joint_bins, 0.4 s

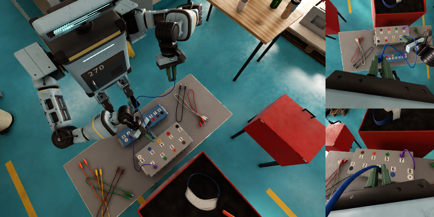R joints 71 23 -68 104 31 -77 53, 549 -29 240, 68 23 -70, 33 -94 1, 11. L joints 116 45 -72 111 -85 98 -130, 434 183 480, 37 -13 -92, -32 -95 0, 11. Torso joints 513. Base. Camera 734 -133 1149, -29 26 -92, 63 77 2

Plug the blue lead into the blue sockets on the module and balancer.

115 144 123 126 117 144 134 0 110 118 116 133 122 123 136 1 128 128 128 128
